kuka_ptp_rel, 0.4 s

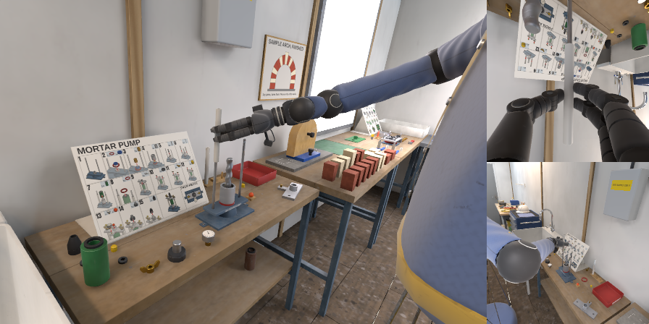R joints 72 71 -102 128 5 -25 -12, 746 -213 324, 76 53 -37, -55 83 5, 11, tips 0 -16 177, 15 17 179, -15 17 178. Torso joints 807. Base. Camera 149 402 528, 59 -74 -33, -76 -65 9

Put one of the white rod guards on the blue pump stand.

PTP_REL {A1 -7.98, A2 -5.70, A3 -0.25, A4 1.21, A5 16.35, A6 -17.99, A7 -8.27}
GRIP(0.0)
